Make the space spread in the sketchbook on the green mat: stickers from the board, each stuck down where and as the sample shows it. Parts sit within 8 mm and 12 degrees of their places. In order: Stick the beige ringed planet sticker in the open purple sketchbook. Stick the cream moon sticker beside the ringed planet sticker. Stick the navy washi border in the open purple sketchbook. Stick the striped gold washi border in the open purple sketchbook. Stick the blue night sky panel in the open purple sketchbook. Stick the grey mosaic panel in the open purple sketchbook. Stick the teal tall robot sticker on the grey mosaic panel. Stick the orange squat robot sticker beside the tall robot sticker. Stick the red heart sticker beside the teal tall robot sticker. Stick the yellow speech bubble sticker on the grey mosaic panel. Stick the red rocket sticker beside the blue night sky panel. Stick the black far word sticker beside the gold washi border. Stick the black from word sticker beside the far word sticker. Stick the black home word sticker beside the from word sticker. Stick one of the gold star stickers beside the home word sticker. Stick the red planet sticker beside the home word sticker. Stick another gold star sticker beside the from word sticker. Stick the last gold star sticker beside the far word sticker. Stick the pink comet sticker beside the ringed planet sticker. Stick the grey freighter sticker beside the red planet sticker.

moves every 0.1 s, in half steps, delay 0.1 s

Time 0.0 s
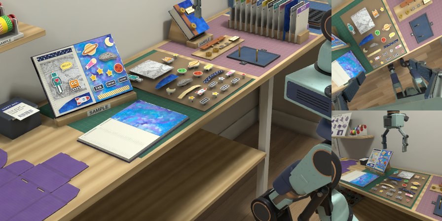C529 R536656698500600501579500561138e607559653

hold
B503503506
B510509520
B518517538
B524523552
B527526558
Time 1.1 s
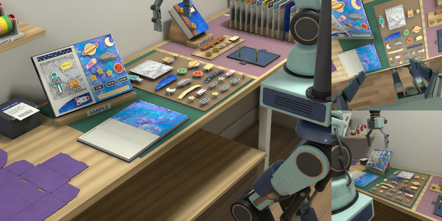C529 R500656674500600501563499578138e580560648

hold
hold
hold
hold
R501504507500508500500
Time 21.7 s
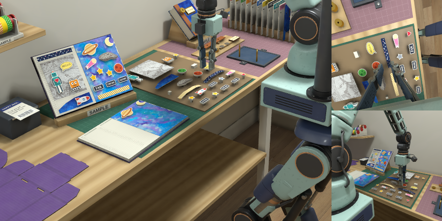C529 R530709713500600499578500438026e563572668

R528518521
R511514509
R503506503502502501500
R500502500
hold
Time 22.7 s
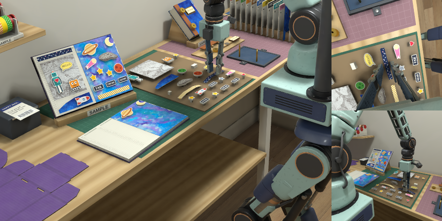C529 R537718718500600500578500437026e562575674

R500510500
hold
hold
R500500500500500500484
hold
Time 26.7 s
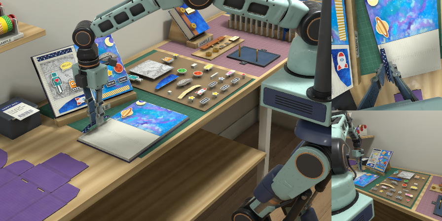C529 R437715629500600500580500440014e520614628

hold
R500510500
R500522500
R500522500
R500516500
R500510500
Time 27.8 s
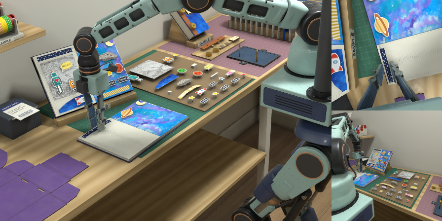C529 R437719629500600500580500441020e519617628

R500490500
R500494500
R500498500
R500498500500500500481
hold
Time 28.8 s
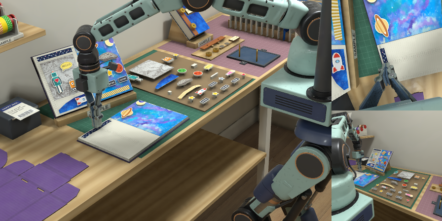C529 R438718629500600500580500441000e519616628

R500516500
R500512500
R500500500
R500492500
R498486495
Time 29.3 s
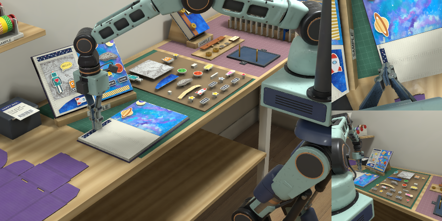C529 R437720629500600500580500441000e519617628

R494486489
R481494477
R473500467
R472508462
R477512467
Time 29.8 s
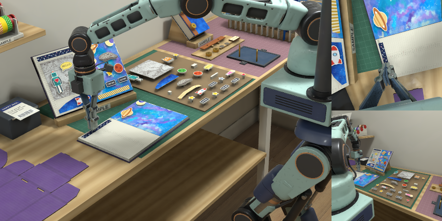C529 R434718624500600500580500441000e517622626

R486516481
R493514495
R498500499
R499492502
R502488505
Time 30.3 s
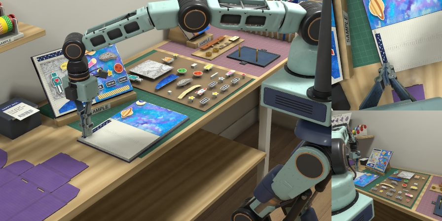C529 R431720619500600500580500441000e516630625

R510486513
R528492538
R544496562
R553498574
R551500569
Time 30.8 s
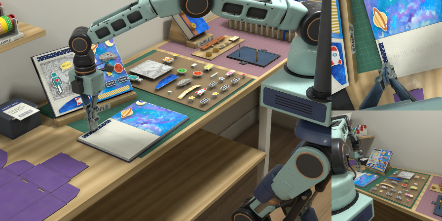C529 R436718627500600500580500441000e519618627

R537506546
R516512520
R504518506
R501516503
R500510500
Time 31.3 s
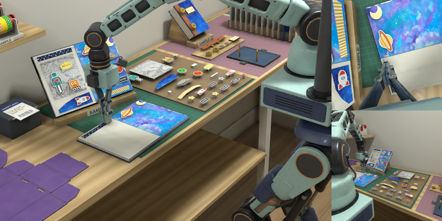C529 R444720638500600500580500441000e522609631

hold
hold
R500496500
R502482501500500500520
R510464506
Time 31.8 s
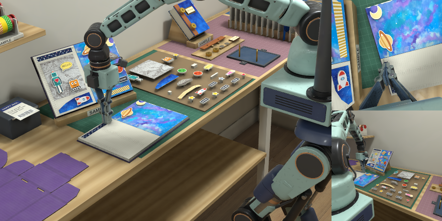C529 R444719638500600500580500441000e522609631

R523456516
R544462534501502498500
R563468550
R577476559
R584484563500502500500
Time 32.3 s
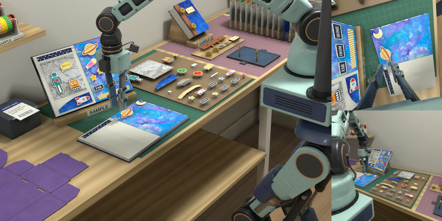C529 R456710647500600500580500440026e529596634

R588492565
R590498566
R588500565
R587500567499502497500
R586500564
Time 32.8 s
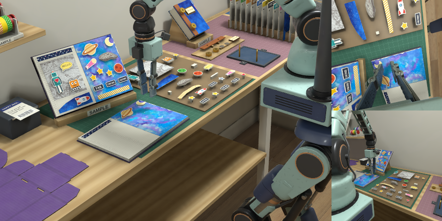C529 R480708664499600500579500439026e541581642

R586500564501502498500
R588502565
R586504564
R577508559501502498500
R566514549e522492535
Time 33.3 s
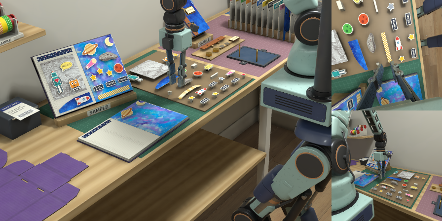C529 R504709682500600500578500438026e552573650

R544518534e511498531
R527518522e500504520
R511514509e495506507
R504508502e496504500
Re496502498
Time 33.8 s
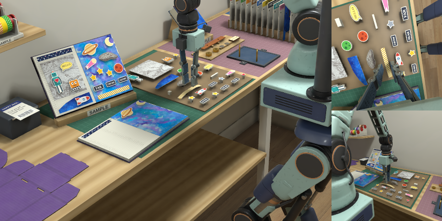C529 R513713689500600500578500437026e555573657

hold
hold
R500516500
R500532500
R500532500
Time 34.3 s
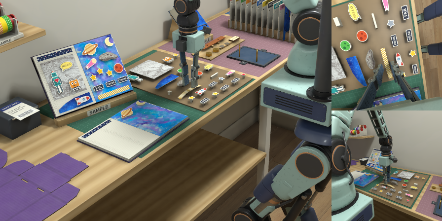C529 R513715689501600500578500437026e554574657

R500522500499500502500
hold
hold
R498500499
R498500499500500500484
hold
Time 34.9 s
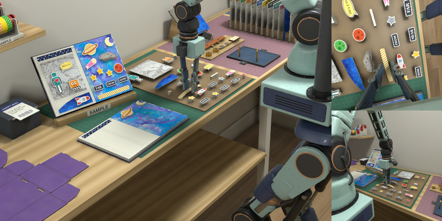C529 R513719689500600500578500437026e551576659

hold
hold
hold
R500500500500500500495
R500490500
R500472500
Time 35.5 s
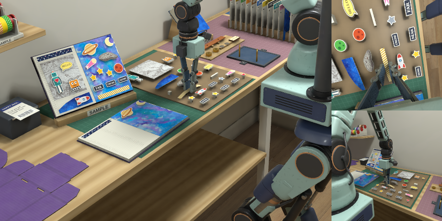C529 R513719689500600500578500437014e551576659

R500462494
R497466481
R488472460
R481478438501498498500
R477484416
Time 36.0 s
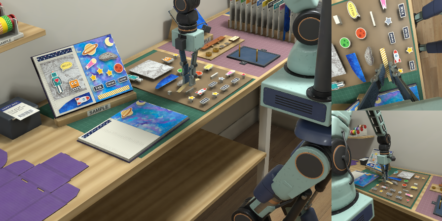C529 R512711684500600500578500437014e556572654

R473488404
R473494400498498499500
R472498397
R472502397499498502500
R474504398
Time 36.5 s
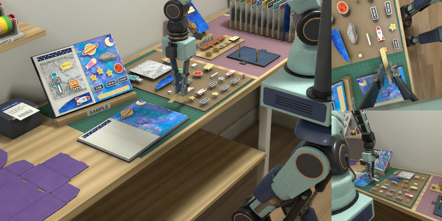C529 R504708658501600500579499439014e555570640

R475508405
R477516416498498499500
R481522436
R487524458
R494520478
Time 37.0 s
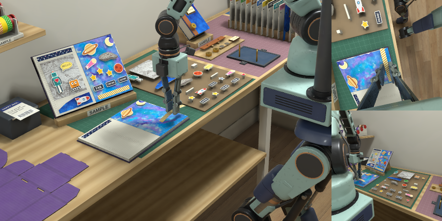C529 R498711636501600500580499440014e551573629

R497512492
R499504497
hold
hold
hold
R500508500
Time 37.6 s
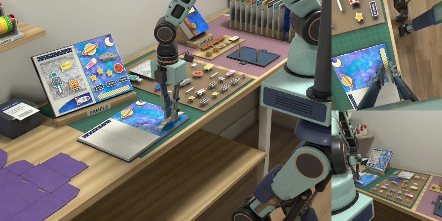C529 R497715631500600500580499440014e549575628

R500518500
R500520500
R500516500
R500510500
R500508500500498500510
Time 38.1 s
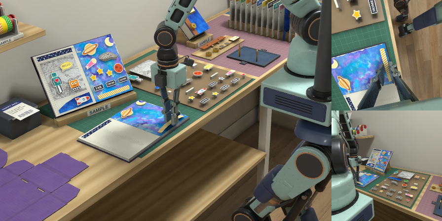C529 R497718631501600500580499440014e547577627

R500504500500498500504
hold
hold
hold
R500496500
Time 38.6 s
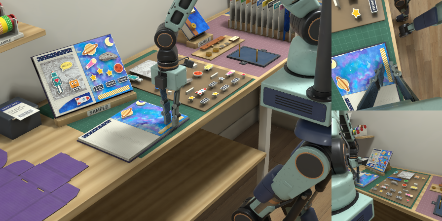C529 R497719631500600500581499441019e546577628

R500490500
R500490500
R500494500
hold
hold
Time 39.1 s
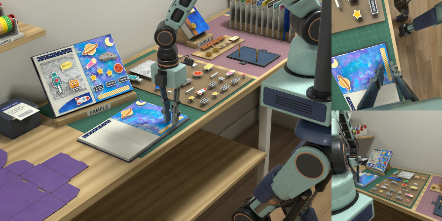C529 R497718631500600500581499441019e547576628

R500500500500500500481
hold
hold
hold
hold
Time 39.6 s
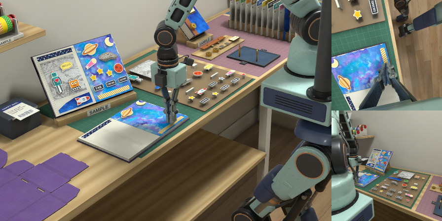C529 R497718631500600500581499441000e547576628

R500506500
R500514500
R500516500
R500512500
R500498500
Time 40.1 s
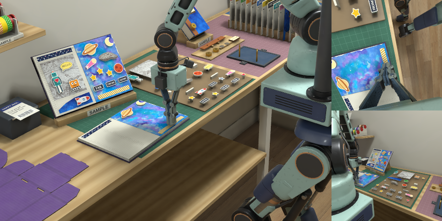C529 R497720631501600500580499441000e546578627

R500486500
R497484497
R493488491
R482494475
R473498465
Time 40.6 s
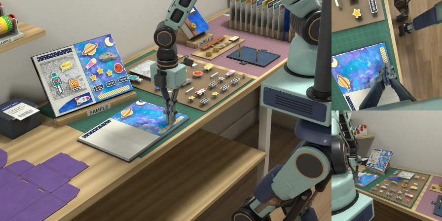C529 R496718631500600500581499441000e547577627

R472506462
R477514467
R486516481
R496514494
R500500500
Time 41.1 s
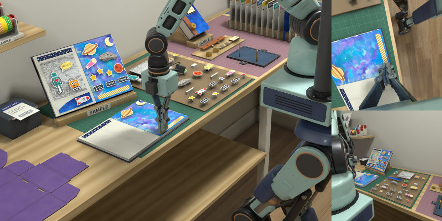C529 R490720622501600500580499441000e543581622

R502488501
R502484505
R508486512
R528492538
R545498562
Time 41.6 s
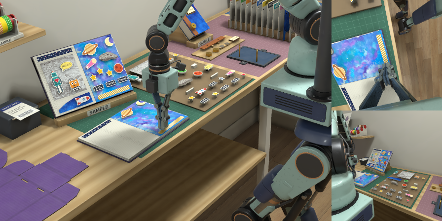C529 R491717623500600500581499441000e545579623

R551500574
R551502569
R535506545
R517512522
R504516506
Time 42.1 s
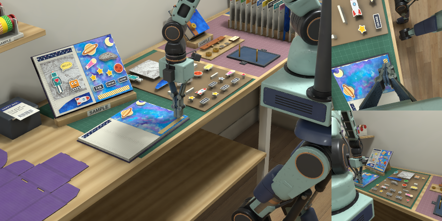C529 R502717639500600499580500441000e550574632

R502516501
R500510500
hold
hold
R498490499
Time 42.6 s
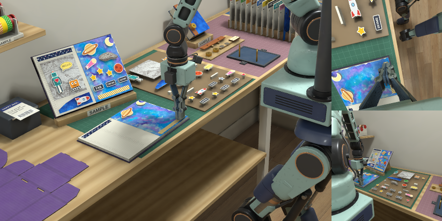C529 R504720640500600500581500441000e548575633

R499476502500500500540
R500464506500492500540
R498462514500482500540
R492464529500474500540
R491470542500468500540
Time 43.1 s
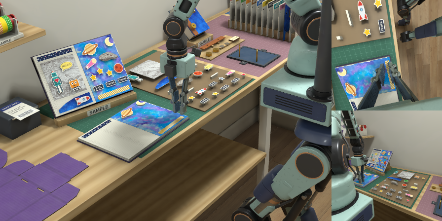C529 R503714642500600500584500446020e553572634

R489478552500466500540
R489488556500464500540
R489494558500464500540
R489498556500464500540e497506544
R489500556500464500540
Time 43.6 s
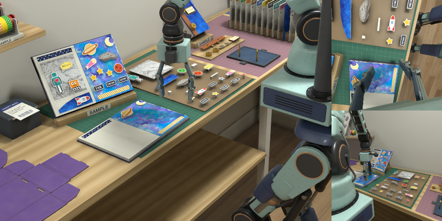C529 R501708655500600500596500473084e555571642

R489500558500464500531
R489502556500464500500
R489500558500464500500
R489500558499464502500
R489500556499466502500
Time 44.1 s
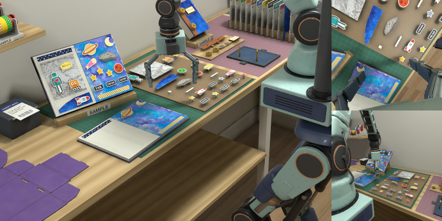C529 R498708672501600500599499511137e553573654

R491500557500466500500
R489500558500464500500
R489500558500464500500
R491502557500464500500
R489504556501464503500
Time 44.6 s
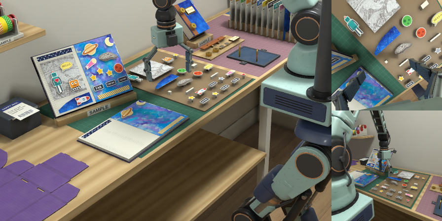C529 R495708688501600500590500545137e553577665

R489510556502464501500
R490516550500466500500
R491524542500466500500
R494530530499474502500
R497532518501482503500
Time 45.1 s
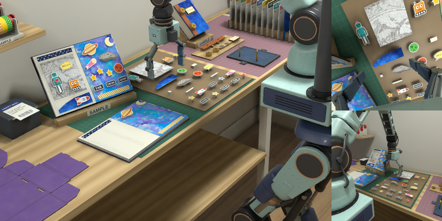C529 R493712703501600500569500572137e551583675

R499522508502490501500
R499510502
hold
hold
hold
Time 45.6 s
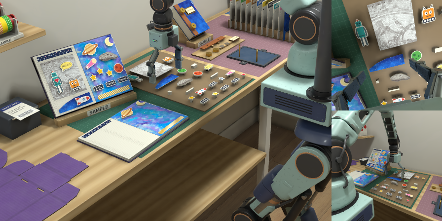C529 R492717705500600500562500578137e550587678

R501514498
R501530498
R500530500
R500520500
R500508500
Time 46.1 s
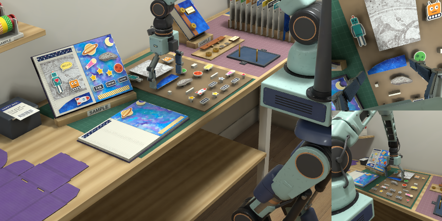C529 R492721705500600500562500578137e548589679

R500504500
hold
R500500500500500500482
hold
hold
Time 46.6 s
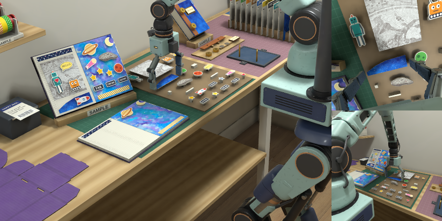C529 R492723705500600500563500578134e547590679

hold
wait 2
R500498500
R500486500
R499472497
R498460488
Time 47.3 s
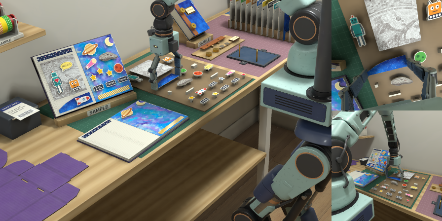C529 R492721705500600500563500578123e548589679

R496454474
R492458447
R489466424
R484476409
R482484399498498499500
